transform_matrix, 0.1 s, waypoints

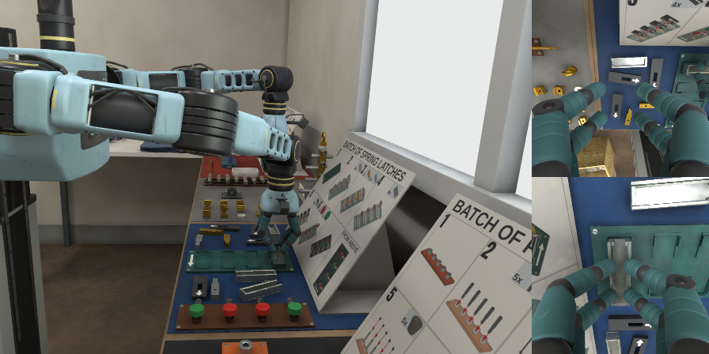R 503 1 44, -1 0 -100, -100 0 1, 7, tips 19 -12 130, 19 11 130, -19 11 130, -19 -12 130. L 506 198 189, 0 0 -100, 0 -100 0, 29, tips 19 23 131, 19 -23 131, -19 -23 131, -19 23 131. Base. Camera 371 -888 419, 11 97 -24, 99 -10 4
right matrix: -0.003 -1.000 -0.005 0.503 -1.000 0.003 -0.001 0.001 0.001 0.005 -1.000 0.044; gripper: 0.007; thumb: 0.019 -0.012 0.130; index: 0.019 0.011 0.130; middle: -0.019 0.011 0.130; ring: -0.019 -0.012 0.130
left matrix: 1.000 0.000 -0.002 0.506 0.000 -1.000 0.000 0.198 -0.002 0.000 -1.000 0.189; gripper: 0.029; thumb: 0.019 0.023 0.131; index: 0.019 -0.023 0.131; middle: -0.019 -0.023 0.131; ring: -0.019 0.023 0.131
base: 0.000 0.000 0.000

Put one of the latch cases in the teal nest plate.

right matrix: -0.005 -1.000 -0.006 0.503 -1.000 0.005 -0.001 0.001 0.001 0.006 -1.000 0.036; gripper: 0.000; thumb: 0.019 -0.006 0.128; index: 0.019 0.001 0.126; middle: -0.019 0.001 0.126; ring: -0.019 -0.001 0.126
left matrix: 1.000 0.000 -0.001 0.506 0.000 -1.000 0.001 0.197 -0.001 -0.001 -1.000 0.189
base: 0.001 -0.001 -0.001
